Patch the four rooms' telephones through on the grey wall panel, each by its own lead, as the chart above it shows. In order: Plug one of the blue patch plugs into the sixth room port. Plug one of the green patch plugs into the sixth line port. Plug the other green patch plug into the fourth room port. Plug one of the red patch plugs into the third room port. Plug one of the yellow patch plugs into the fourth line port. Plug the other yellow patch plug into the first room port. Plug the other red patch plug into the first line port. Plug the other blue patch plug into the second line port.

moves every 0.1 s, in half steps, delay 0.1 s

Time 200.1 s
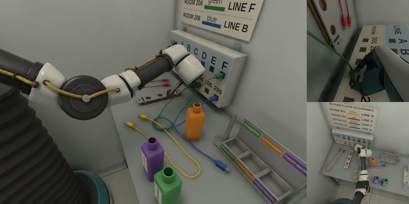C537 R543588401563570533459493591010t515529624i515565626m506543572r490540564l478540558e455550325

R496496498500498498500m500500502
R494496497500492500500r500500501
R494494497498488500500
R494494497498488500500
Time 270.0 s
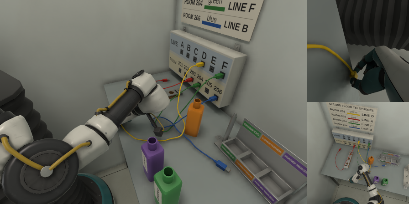C537 R460607365466569564412501453001t514535623i521559626m506544572r490540563l479539557e448561287

Rt506531485i502467482m500500497r500500497l501501498
Rt508530486m500500497l501501498
Rt509531486m500500497r500500497l501501498
Rt509531485i506468483m500500497r500500497l500500498
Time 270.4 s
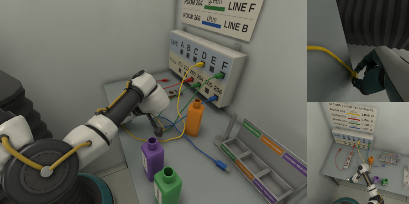C537 R460607365466570563412501453002t513535624i516559625m506544569r490540560l479540555e448561287

hold
Rm500500497r500501497l500500498
hold
Rm500500497l500501498
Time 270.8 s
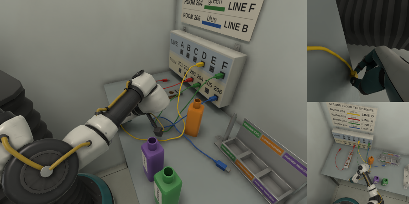C537 R460607365466570563412501453002t516535624i516559625m506544566r491541558l479540553e448561287

R501488496
R506470489t504532485m500501498r499501499
R514450488498502500500
R523436493496506497500
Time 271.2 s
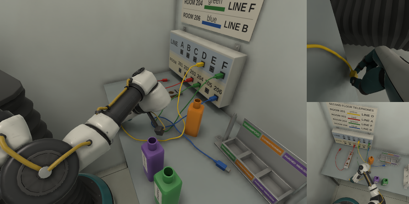C537 R461603364467570563412501453002t517535624i516559625m507545563r490542556l478541551e450559285

R531440512495516495500
R534460535495528495500
R533478551497536495500
R533486555497536494500
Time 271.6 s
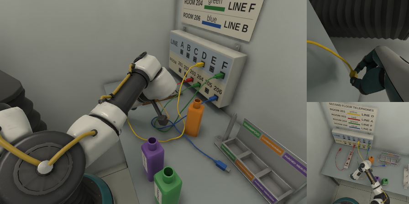C537 R469593369481573565405502470002t516535624i516559625m507545563r490542556l478541551e457552283

R531490557495538493500
R531490557495538493500
R531492557497538494500
R529492556499538494500
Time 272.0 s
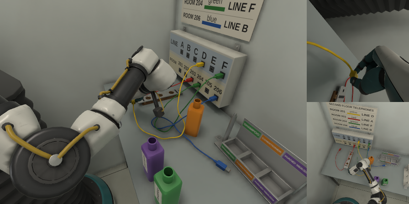C537 R477592381502576565400506496002t516535624i516559625m507545563r490542556l478541551e455555289

R529492554499540496500
R529492554499540496500
R529492552501538496500
R527492552502538498500
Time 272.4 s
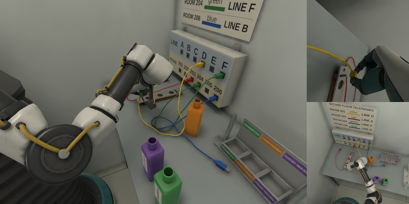C537 R483591391519577561402508521002t516535624i516559625m507545563r490542556l478541551e453559295

R527492552502540498500
R526494550502540500500
R526492550504538501500
R527492550504538501500
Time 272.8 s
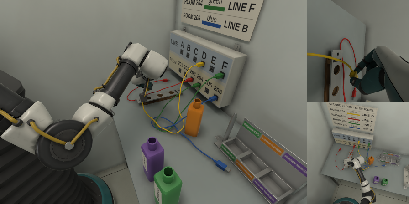C537 R491590403537576554414507550002t516535624i516559625m507545563r490542556l478541551e446565307

R527492550506538501500
R527492550506538501500
R529492552506538501500
R531490555506538501500
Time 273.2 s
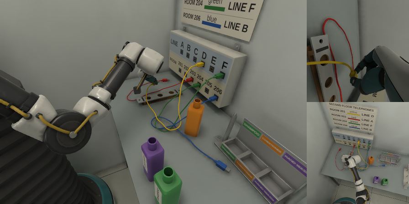C537 R497589412548575546428503569002t516535624i516559625m507545563r490542556l478541551e442567316

R534492559508538501500
R541490566508540501500
R545490571506536499500
R551490572505528497500
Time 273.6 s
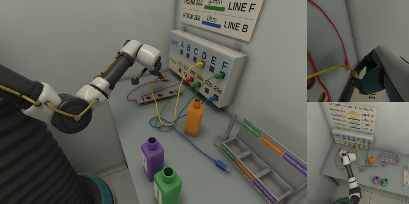C537 R507587427559573534453498588002t516535624i516559625m507545563r490542556l478541551e437565336

R552496560503520496500
R553498542503514496500
R545500524501508496500
R538500517
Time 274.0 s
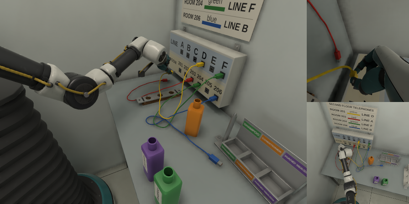C537 R519588436564572528462497593002t516535624i516559625m507545563r490542556l478541551e441557347

R525498511500504498500
Rt503531485r500501499l500501500
hold
hold
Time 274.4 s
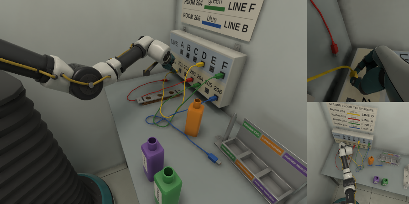C537 R522588438565571527464498593002t516535624i516559625m507545563r490542556l478542551e443553350

hold
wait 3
R496496497
hold
hold
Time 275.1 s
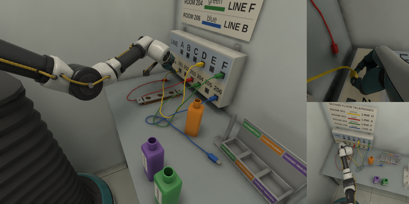C537 R522588438565571527464498593002t516535624i516559625m507545563r490543556l478542551e442554350

hold
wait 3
R498496500
R502494502498500498500
R503494505496502497500
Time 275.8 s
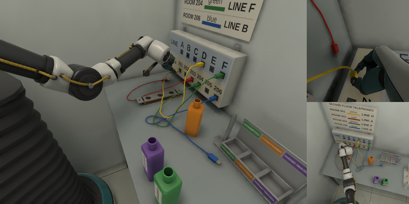C537 R522588438565571527464498593002t516535624i516559625m507545563r490543556l478542551e443554350

R503494506
R503496505
R504496503
R504496501
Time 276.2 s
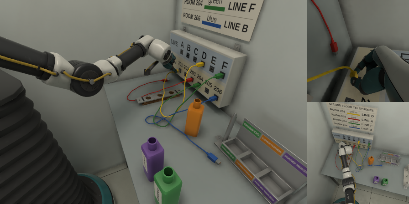C537 R524588439566571525465500594002t516535624i516559625m507545563r490543556l478542551e443551352

R506496501
R508496503
R508496503
R508496503
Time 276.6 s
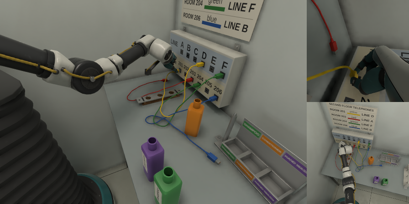C537 R525588439566571525465499594002t516535624i516559625m507545563r490543556l478542551e444550353

R508496503
R510496501
R496496497
R496496497
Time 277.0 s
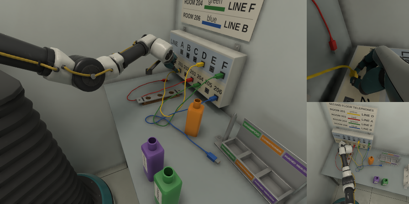C537 R525588440565571525465500594002t517535624i516559625m507545563r490543556l478542551e445549354

hold
hold
hold
hold
R502496500
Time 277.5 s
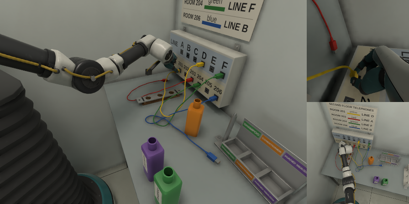C537 R525588439566571525465500594002t516535624i516559625m507545563r490543556l478542551e444550353

R506496501
R512494502
R516496502
R516496502
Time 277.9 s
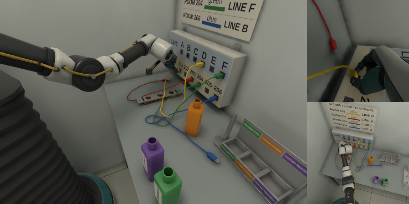C537 R526588440565571525465499593002t517535624i516559625m507545563r490543556l478542551e445548354

R518496500
R520498501
R520498503
R516498502
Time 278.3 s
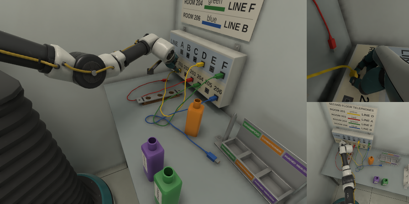C537 R527588440565572525464499593002t517535624i516559625m507545563r490543556l478542551e446547355

R518496504
hold
R519498507
hold
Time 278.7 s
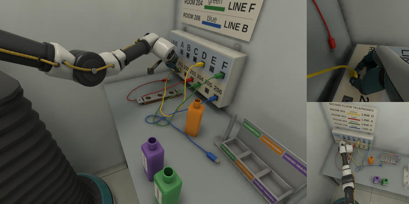C537 R527587440565572525464499593003t518534624i517558625m507545563r490543556l478542551e447545356

R521498507
hold
hold
R519498507
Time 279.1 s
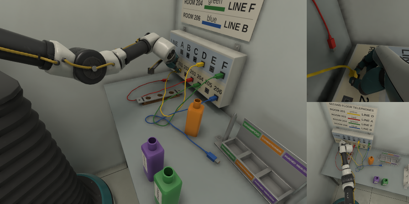C537 R527588441565572525464500593003t518534624i517558624m507545563r490543556l478542551e447544356

hold
hold
R502500500500500498500
R500498498503502496500
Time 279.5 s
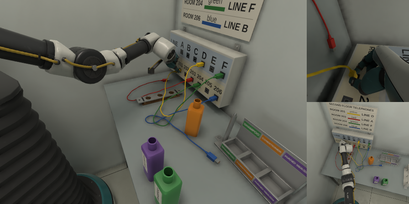C537 R527587440565572525464500593003t518533624i517558624m507545563r490543556l478542551e447545356

R498498498
R495496495
R494496497
hold
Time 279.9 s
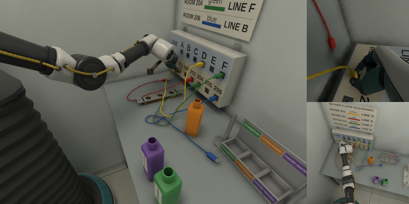C537 R527588440566571525465499594003t517534624i516558625m507545563r490543556l478542551e446548354

hold
Rt502517494i503483493
Rt501500500i500499500
Rt500498500i500502500
Rt500496500i499504500
Rt499492500i499508500m500500502r500499502l500499501
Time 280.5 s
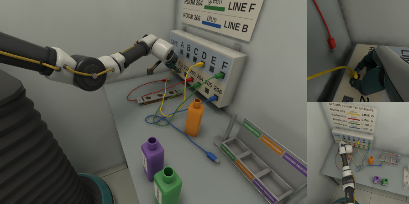C537 R527588440566571525465499594006t517532624i516560625m507545563r490543556l478542551e445548354

Rt499492500i499509500m500498506r500498506l501498505
Rt499495500i499506500m500499504r500499504l500499503
R496496499t499499500m500499507r500497504l501498505
R488488496r500499505l501499504
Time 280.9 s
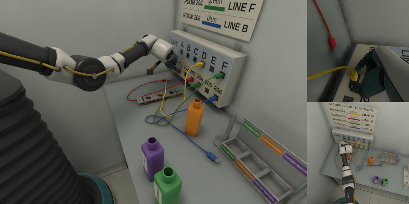C537 R527588440566571525465499594017t516524624i515569625m507544567r490541560l478540555e445548354

R477474493498500500500m500500505l501499504
R454460496496506497500
R431450505498514498500m500500502r500500502l500500501
R414464521500518498500m500500502r500500501l500500501
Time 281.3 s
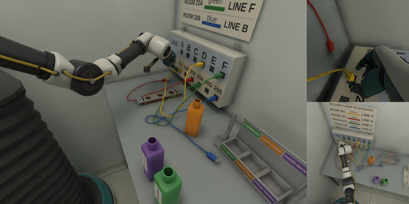C537 R520582439567571522468501595017t515525624i515569625m507544573r490540565l479539559e438555352

R411494544502520500500
R424532552502520500500
R454560540500516498500
R481566524498512498500
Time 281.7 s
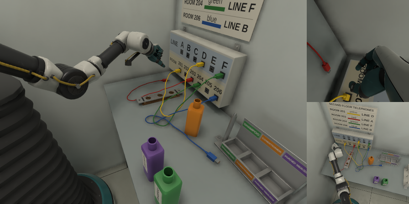C537 R504584447570570514481499598017t515525624i515569625m507543574r490540566l479539560e425557359

R497554510498506498500
R502530502500502498500
R500512498
hold
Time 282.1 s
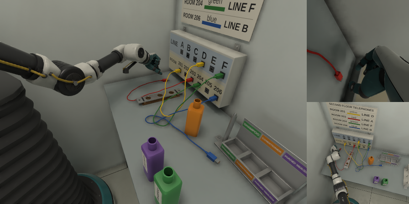C537 R504595449571570510485500599017t515525624i515569625m507543574r490540566l479539560e425556360

hold
hold
R506508501
R514520502
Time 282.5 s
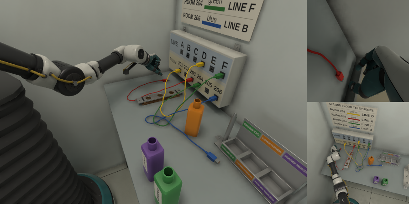C537 R504596449571570510485500599017t515525624i515569625m507543574r490540566l479539560e425556360

R520528503500500498500
R522532503
R518530500
R512526500
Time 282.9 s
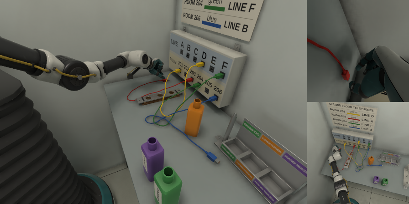C537 R509602450571569510485501599017t515525624i515569625m507543574r490540566l479539560e428552362

R506520501
R502516500
hold
hold
